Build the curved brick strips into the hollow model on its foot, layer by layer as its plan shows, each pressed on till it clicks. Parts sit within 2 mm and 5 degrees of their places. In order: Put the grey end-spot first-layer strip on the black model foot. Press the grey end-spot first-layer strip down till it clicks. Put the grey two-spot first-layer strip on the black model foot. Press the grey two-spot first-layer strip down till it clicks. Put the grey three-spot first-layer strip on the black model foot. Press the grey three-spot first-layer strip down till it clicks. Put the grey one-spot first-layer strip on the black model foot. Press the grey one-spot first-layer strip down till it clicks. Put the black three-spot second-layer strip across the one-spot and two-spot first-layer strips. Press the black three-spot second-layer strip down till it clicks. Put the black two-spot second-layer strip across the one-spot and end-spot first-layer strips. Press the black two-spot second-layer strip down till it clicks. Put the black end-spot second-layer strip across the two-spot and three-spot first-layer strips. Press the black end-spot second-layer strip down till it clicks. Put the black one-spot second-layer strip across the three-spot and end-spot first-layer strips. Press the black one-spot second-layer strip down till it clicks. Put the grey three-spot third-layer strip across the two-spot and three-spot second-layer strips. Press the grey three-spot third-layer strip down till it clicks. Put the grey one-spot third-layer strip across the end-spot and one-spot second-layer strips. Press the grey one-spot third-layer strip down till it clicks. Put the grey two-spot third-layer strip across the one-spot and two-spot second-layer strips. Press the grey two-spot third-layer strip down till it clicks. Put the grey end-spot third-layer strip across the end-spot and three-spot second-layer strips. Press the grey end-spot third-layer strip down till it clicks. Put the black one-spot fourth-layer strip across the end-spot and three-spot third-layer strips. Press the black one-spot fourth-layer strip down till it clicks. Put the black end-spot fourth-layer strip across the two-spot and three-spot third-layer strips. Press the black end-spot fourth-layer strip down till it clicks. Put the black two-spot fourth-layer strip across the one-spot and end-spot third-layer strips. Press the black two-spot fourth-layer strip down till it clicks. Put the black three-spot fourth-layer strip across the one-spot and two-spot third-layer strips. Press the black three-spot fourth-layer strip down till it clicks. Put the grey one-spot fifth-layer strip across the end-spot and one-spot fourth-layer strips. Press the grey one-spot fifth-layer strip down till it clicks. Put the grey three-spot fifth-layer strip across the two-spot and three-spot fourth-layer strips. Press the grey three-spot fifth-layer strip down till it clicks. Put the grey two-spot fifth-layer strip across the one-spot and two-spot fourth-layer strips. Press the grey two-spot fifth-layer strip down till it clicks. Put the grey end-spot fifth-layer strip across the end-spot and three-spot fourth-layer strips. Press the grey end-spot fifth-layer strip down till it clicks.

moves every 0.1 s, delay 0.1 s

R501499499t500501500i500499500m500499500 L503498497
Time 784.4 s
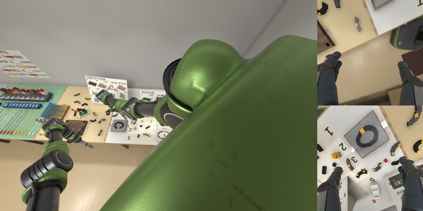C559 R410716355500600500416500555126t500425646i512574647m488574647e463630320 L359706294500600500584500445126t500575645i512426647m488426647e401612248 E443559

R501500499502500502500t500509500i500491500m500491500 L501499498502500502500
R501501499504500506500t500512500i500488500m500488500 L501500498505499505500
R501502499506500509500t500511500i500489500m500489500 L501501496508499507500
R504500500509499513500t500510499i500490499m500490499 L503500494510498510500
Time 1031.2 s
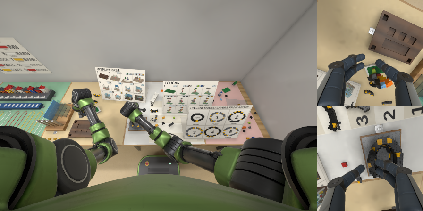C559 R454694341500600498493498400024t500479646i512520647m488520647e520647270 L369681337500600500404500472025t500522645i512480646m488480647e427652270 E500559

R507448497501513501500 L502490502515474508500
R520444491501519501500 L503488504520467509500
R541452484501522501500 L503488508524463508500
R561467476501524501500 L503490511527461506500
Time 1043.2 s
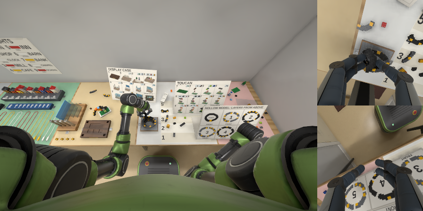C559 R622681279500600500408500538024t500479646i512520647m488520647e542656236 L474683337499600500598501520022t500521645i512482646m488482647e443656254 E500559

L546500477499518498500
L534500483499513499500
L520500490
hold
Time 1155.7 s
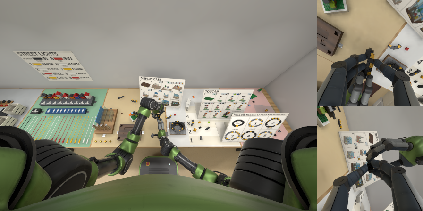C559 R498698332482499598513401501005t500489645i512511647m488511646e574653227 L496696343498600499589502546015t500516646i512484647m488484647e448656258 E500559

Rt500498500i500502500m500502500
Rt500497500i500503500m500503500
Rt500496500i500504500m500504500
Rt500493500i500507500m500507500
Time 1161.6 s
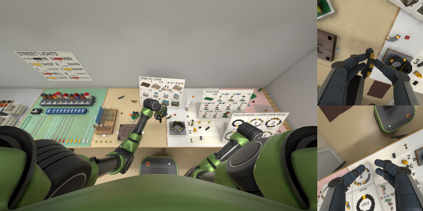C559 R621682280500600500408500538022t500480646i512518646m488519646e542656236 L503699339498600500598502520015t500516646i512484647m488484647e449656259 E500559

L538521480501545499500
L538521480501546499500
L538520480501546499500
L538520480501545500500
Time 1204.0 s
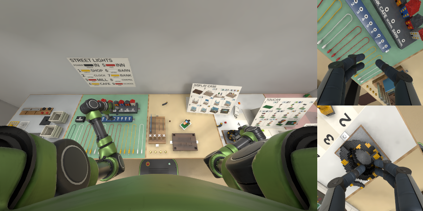C559 R657720307498600496441496419020t500480645i512518646m488517646e573654255 L413686338501600500567500574024t500521646i512480647m488480647e439657252 E500559

R494495491m500502502
R490495486i500502501m500502501
R490496487i500500499m500500499
hold
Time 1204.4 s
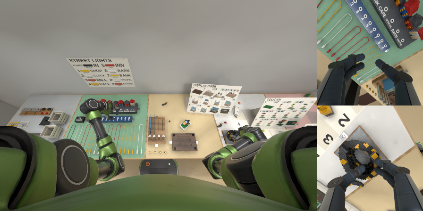C559 R654719305498600497441496419022t500480645i512519648m488520648e569655252 L412685337500600500567500574024t500521646i512480647m488480647e438657251 E500559

R497499496m500499499
Ri500500499
hold
hold
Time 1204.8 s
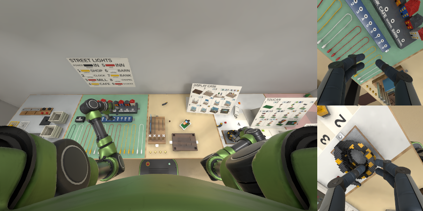C559 R653718303498600497441496419021t500480645i512519647m488519647e567656252 L412685337500600500567500574024t500521646i512480647m488480647e438657252 E500559

R498493504500497500500t500498501i500502500m500502500
R495487511500492500500
R492485522500483500500t500498500
R489488532501474500500
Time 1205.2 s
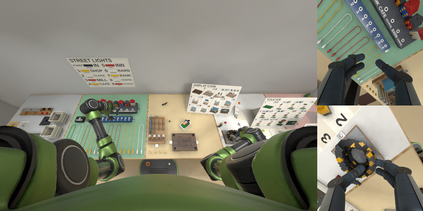C559 R653717304498600497443496418024t500479646i512520647m488520647e567655252 L412685337500600500567500574024t500521646i512480647m488480647e438657251 E500559

R486493540501466500500
R484497545501461500500
R483500547500458500500
R482503547500458500500
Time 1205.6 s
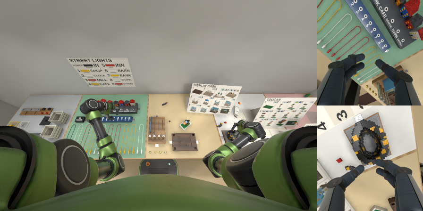C559 R649714316499600496474496404025t500478645i512521647m488521647e571654256 L412685337500600500567500574024t500521646i512480647m488480647e438657251 E500559

R483511544500458500500
R485520539501459500500
R489528528501463501500
R493530517501468501500
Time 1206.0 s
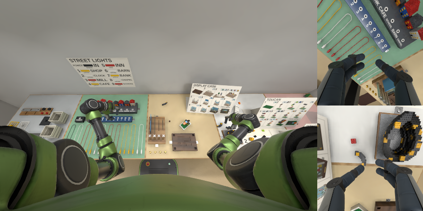C559 R644717331502600496521496402025t500478645i512521647m488521647e578651264 L412685337500600500567500574024t500521646i512480647m488480647e438657251 E500559

R497526507500475500500
R499520502500482500500
R499511500500489500500
hold
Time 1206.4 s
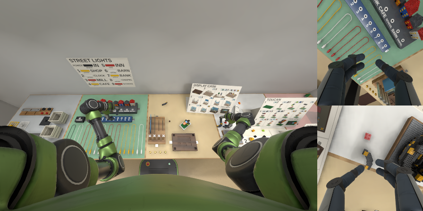C559 R642727335502600496551496414025t500478645i512521647m488521647e585647270 L412685337500600500567500574024t500521646i512480647m488480647e438657251 E500559

hold
hold
hold
R500507499
R500514499
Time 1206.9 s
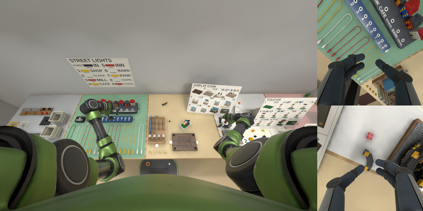C559 R642728336502600497555496417025t500478645i512521647m488521647e586646271 L412685337500600500567500574024t500521646i512480647m488480647e438657251 E500559

R500519499
R500519500
R500515500501501500500
R500512499
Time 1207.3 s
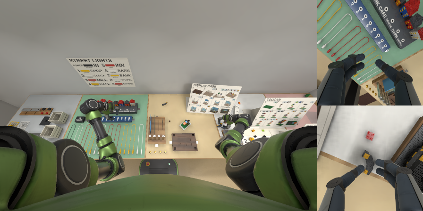C559 R642733336502600496555496417025t500478645i512521647m488521647e588645272 L412685337500600500567500574024t500521646i512480647m488480647e438657251 E500559

hold
hold
R499500499
hold
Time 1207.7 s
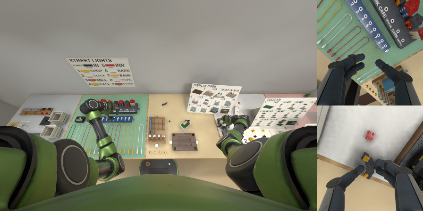C559 R642737336502600497554497416025t500478645i512521647m488521647e589644273 L412685337500600500567500574024t500521646i512480647m488480647e438657251 E500559

hold
Rt500504501i500495500m500494500
hold
Rt500504500i500495500m500494500
Rt500506500i500494500m500494500
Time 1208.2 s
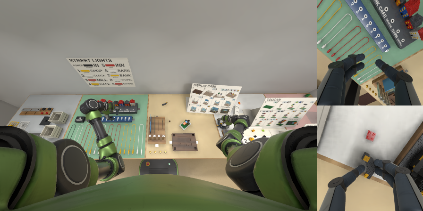C559 R642736336502600498554497416019t500480646i512517647m488516647e589644273 L412685337500600500567500574024t500521646i512480647m488480647e438657251 E500559

Rt500507500i500494500m500494500
Rt500506500i500494500m500494500
Rt500503499i500498499m500498499
Rt500506497i500496498m500496498
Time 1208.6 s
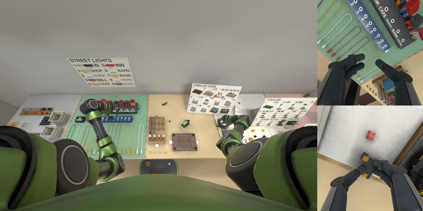C559 R642736336502600498554497416013t500482647i512514648m488512648e589644273 L412685337500600500567500574024t500521646i512480647m488480647e438657251 E500559

R500502498
R500504498t500508497i500494498m500495498
R500504498t500507498
hold
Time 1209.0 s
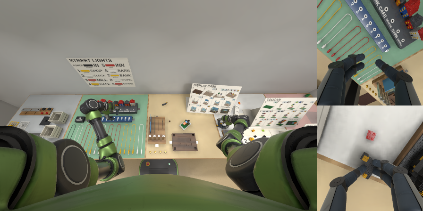C559 R642737336502600498554497416012t500483646i512514647m488512647e590644273 L412685337500600500567500574024t500521646i512480647m488480647e438657251 E500559

hold
hold
R500492498503500496500
R500480498506498492500
R499470498509490490500
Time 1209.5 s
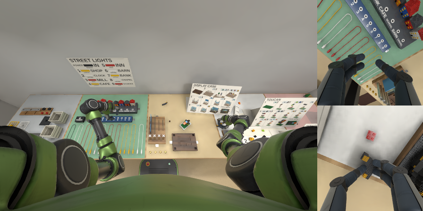C559 R642736336503600498554497416012t500483646i512514647m488512647e589645273 L413685337500600500567500574024t500521646i512480647m488480647e438657251 E500559

R498466497508480489500
R498471497505468490500
R499476497502459490500
R500480498500454490500
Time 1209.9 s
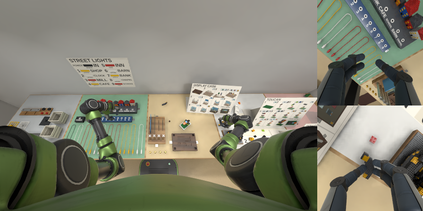C559 R642727336514599509568497427012t500483646i512514647m488512647e581650266 L412685337500600500567500574024t500521646i512480647m488480647e438657251 E500559

R501482497498452489500
R501483495497452488500
R501483493496452488500
R502484491495452487500
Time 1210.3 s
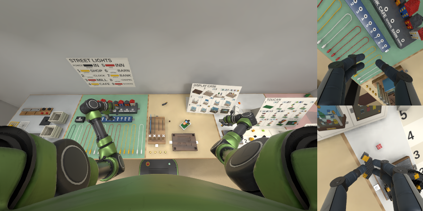C559 R643721335519597517595486472012t500483646i512514647m488512647e582649267 L412685337500600500567500574024t500521646i512480647m488480647e438657251 E500559

R503485490494453486500
R504488488493453484500
R505490487492454484500
R506493485491454484500
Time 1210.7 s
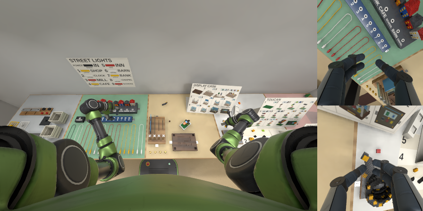C559 R644716332524594523592470525012t500483646i512514647m488512647e581649268 L412685337500600500567500574024t500521646i512480647m488480647e438657251 E500559

R506494485489454485500
R507496485486454488500
R507497485483454492500
R508499485481454496500
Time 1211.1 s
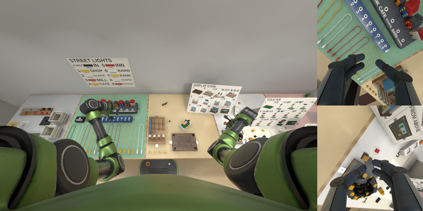C559 R646714328527593526561462570012t500483646i512514647m488512647e578650267 L412685337500600500567500574024t500521646i512480647m488480647e438657251 E500559

R508500485481454499500
R508500486482454501500
R508501485483454503500
R507503485484453504500
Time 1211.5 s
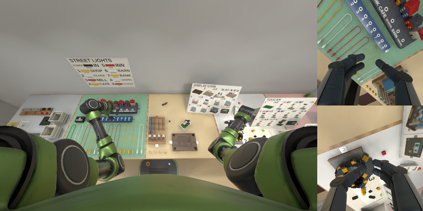C559 R649714323518597519515479597012t500483646i512514647m488512647e580649270 L412685337500600500567500574024t500521646i512480647m488480647e438657251 E500559

R507505486486454506500
R506506489488458506500
R505507491491464506500
R503506494494472505500
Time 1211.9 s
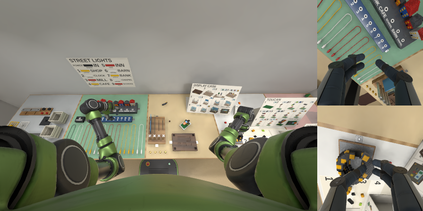C559 R651716319504600508465494593012t500483646i512514647m488512647e581648271 L412685337500600500567500574024t500521646i512480647m488480647e438657251 E500559

R501505496496479504500t500506498m500496499
Rt500505499m500497499
hold
R499500499500498500500m500496499
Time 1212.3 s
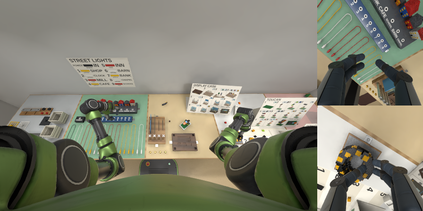C559 R652718317498600502441497581012t500483646i512514647m488512647e581648271 L412685337500600500567500574024t500521646i512480647m488480647e438657251 E500559

hold
hold
hold
R499501500
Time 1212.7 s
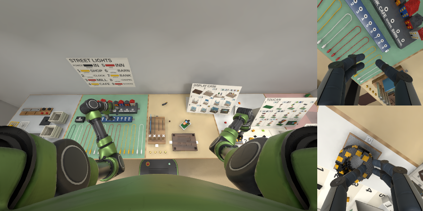C559 R652718317497600502439497579012t500483646i512513647m488512647e581648271 L412685337500600500567500574024t500521646i512480647m488480647e438657251 E500559

R499502500
R499504500
R500505499
R500505498
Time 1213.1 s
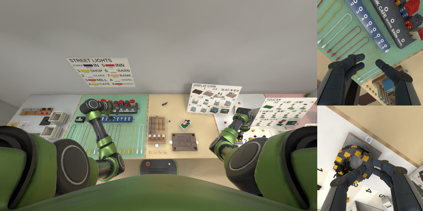C559 R652719317497600502439497579012t500483646i512513647m488512647e581648271 L412685337500600500567500574024t500521646i512480647m488480647e438657251 E500559

R501503497
R501502497
hold
R500502498
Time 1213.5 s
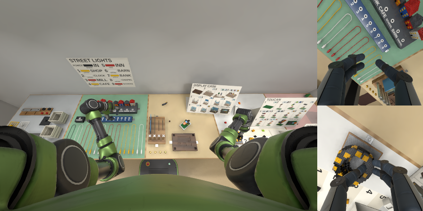C559 R652721317497600502439497579012t500483646i512513647m488511647e581648271 L412685337500600500567500574024t500521646i512480647m488480647e438657251 E500559

hold
hold
hold
Rt500505498i500496498m500498499
Rt500502500i500499500m500499500
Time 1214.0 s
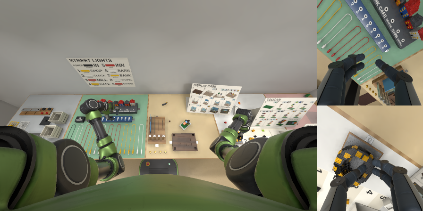C559 R652721317498600502439497579012t500483646i512513647m488511647e581648271 L412685337500600500567500574024t500521646i512480647m488480647e438657251 E500559

Rt500499500i500501500m500501500
Rt500498500i500502500m500502500
Rt500496500i500503500m500504500
Rt500496500i500504500m500504500
Rt500498500m500505500
Rt500501499
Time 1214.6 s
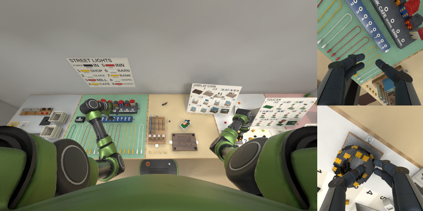C559 R652721316497600502439497579020t500478647i512517647m488515647e581648271 L412685337500600500567500574024t500521646i512480647m488480647e438657251 E500559

Rt500503499i500500499
R499497499
R499495499
R499492499
R500491499m500499499
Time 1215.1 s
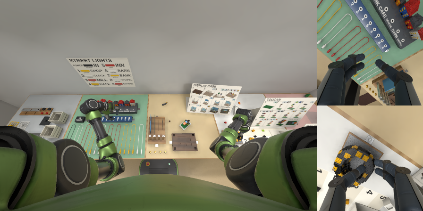C559 R652721316497600502439497579020t500481646i512518646m488518647e581648271 L412685337500600500567500574024t500521646i512480647m488480647e438657251 E500559

R501492497
R502494496
R502497496
R501498497
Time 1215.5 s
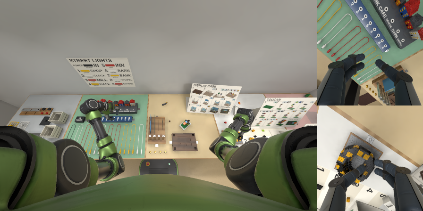C559 R653719316497600502439497579019t500481646i512518646m488517646e581648270 L412685337500600500567500574024t500521646i512480647m488480647e438657251 E500559

hold
hold
hold
R503499494
R506499489
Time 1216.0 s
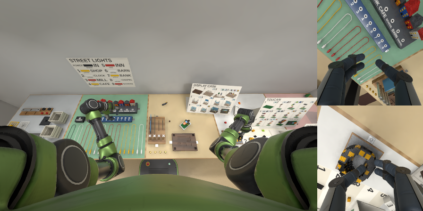C559 R653718315497600502439497579019t500481646i512518646m488517646e581648270 L412685337500600500567500574024t500521646i512480647m488480647e438657251 E500559

R508500487
R506501489
R503503493
R501506497
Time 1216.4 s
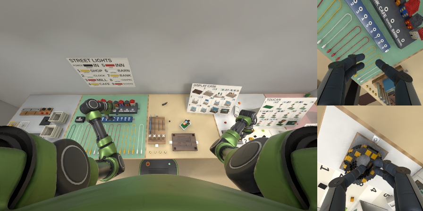C559 R655719312497600502439496580019t500481646i512518646m488517646e581649269 L412685337500600500567500574024t500521646i512480647m488480647e438657251 E500559

R500509499
R500511499
R499513499m500501501
R500515498m500502502
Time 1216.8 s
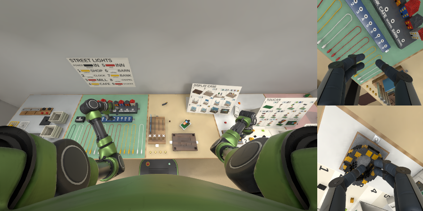C559 R656720312498600503439496579018t500481646i512516645m488516645e583649269 L413686337500600500567500574024t500521646i512480647m488480647e439657252 E500559

R500515498i500502502
R501513498i500502503m500504503
R501508498i500503504
R501502498m500505504
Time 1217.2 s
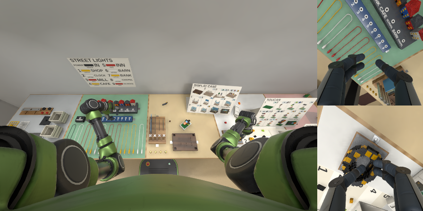C559 R657720313497600504439496579017t500481646i512515645m488514645e584648270 L413686338501600500567500574024t500521646i512480647m488480647e440657252 E500559

R501498498i500504504m500506504
R499495500i500504503m500506503
R495495507m500506502
R490495512i500503501
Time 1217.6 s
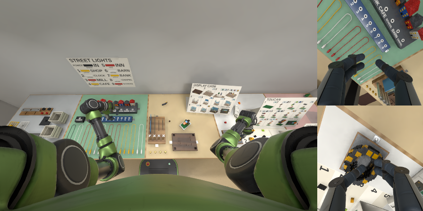C559 R655719312497600503439496579020t500481646i512518648m488518648e582649269 L412685337500600500567500574024t500521646i512480647m488480647e438657252 E500559

R491496511i500500499m500501500
R494497506m500498499
Ri500498498m500497498
hold
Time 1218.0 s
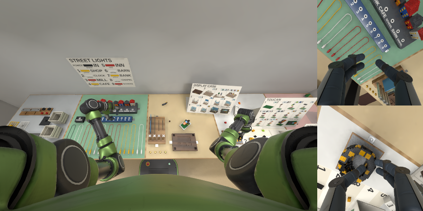C559 R653718315498600502439497579021t500481646i512518647m488520648e581648270 L412685337500600500567500574024t500521646i512480647m488480647e438657251 E500559

Rm500498499
hold
R495495502502502499500t500499500i500502500m500501500
R487489506504507496500
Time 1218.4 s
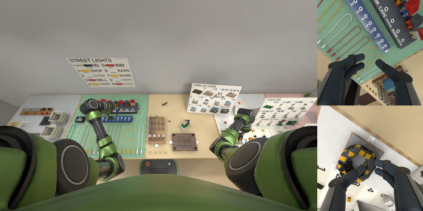C559 R653718315497600502439497579019t500481646i512517646m488518647e581648270 L412685337500600500567500574024t500521646i512480647m488480647e438657251 E500559

R474485512507515493500
R459486520511525491500
R447489527515534491500
R438492532520540493500
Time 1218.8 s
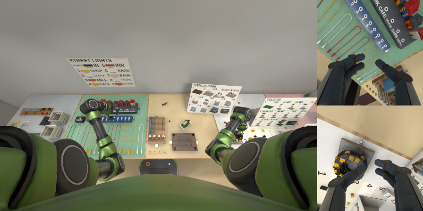C559 R645714321507599511455493589022t500480646i512519646m488519647e575651268 L412685337500600500567500574024t500521646i512480647m488480647e438657251 E500559

R433494534524543497500
R432495534527543501500
R432496535528543507500
R431496536527542513500
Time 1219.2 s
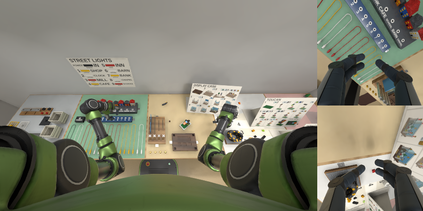C559 R624712332521593530499470595022t500480646i512519646m488519647e565654262 L412685337500600500567500574024t500521646i512480647m488480647e438657251 E500559

R431495537523541520500
R430494538518541526500
R431494540512541529500
R431494540506541531500
